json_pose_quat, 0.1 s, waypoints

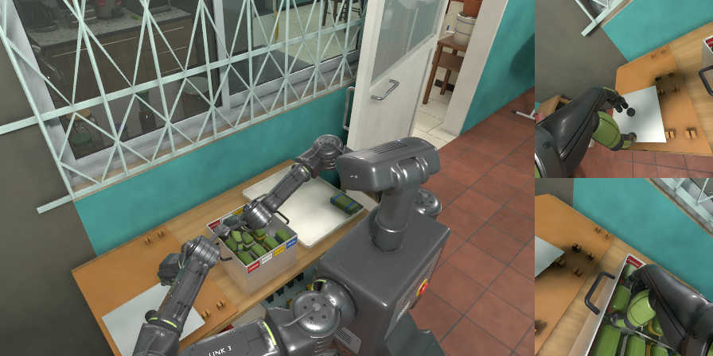R 495 50 134, 2 11 -99, 99 -14 1, 38, tips 15 10 124, 15 83 126, 6 44 69, -10 41 61, -22 40 54. L 432 283 218, 1 0 -100, -96 -28 -1, 50, tips 15 -14 124, 24 -79 125, 7 -79 125, -10 -40 66, -22 -39 60. Base. Camera -184 574 1089, 55 -56 -62, -72 -70 -1
{"right": {"position": [0.495, 0.050, 0.134], "rotation": [0.033, -0.755, -0.654, -0.043], "gripper": 0.038, "thumb": [0.015, 0.010, 0.124], "index": [0.015, 0.083, 0.126], "middle": [0.006, 0.044, 0.069], "ring": [-0.010, 0.041, 0.061], "little": [-0.022, 0.040, 0.054]}, "left": {"position": [0.432, 0.283, 0.218], "rotation": [0.005, -0.801, 0.599, -0.005], "gripper": 0.050, "thumb": [0.015, -0.014, 0.124], "index": [0.024, -0.079, 0.125], "middle": [0.007, -0.079, 0.125], "ring": [-0.010, -0.040, 0.066], "little": [-0.022, -0.039, 0.060]}, "base": [0.000, 0.000, 0.000]}

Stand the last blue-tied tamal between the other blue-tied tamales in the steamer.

{"right": {"gripper": 0.039, "thumb": [0.015, 0.011, 0.124], "index": [0.015, 0.082, 0.126], "middle": [0.006, 0.044, 0.073], "ring": [-0.010, 0.040, 0.063], "little": [-0.021, 0.039, 0.059]}, "left": {"rotation": [0.006, -0.801, 0.599, -0.005], "little": [-0.021, -0.039, 0.059]}}
